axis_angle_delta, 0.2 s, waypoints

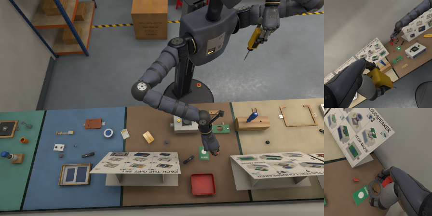R 557 -332 958, 0 0 -100, 100 -5 0, 51, tips 16 12 124, 23 78 125, 6 78 125, -10 43 56, -22 42 51. L 277 101 1264, -2 -4 -100, -87 50 -1, 36, tips 14 -20 124, 24 -70 125, 7 -71 125, -10 -43 56, -22 -42 51. Base. Camera 644 -655 1961, -37 20 -91, 52 85 -3

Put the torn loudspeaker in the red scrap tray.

right position: 3.9 -3.4 -0.5; rotation: 0.01 -0.06 -1.00 3.2; gripper: 3.6; thumb: 0.0 1.6 -0.2; index: -0.1 -0.7 -0.1; middle: 0.0 -0.8 -0.2; ring: 0.0 0.0 0.0; little: 0.1 0.0 0.1
left position: 0.0 0.0 0.1; gripper: 2.1; thumb: 0.5 -3.5 -1.2; index: -0.2 1.8 -0.6; middle: -0.1 1.8 -0.7; ring: 0.0 0.0 0.0; little: 0.0 0.0 0.0
base: 0.0 0.0 0.0
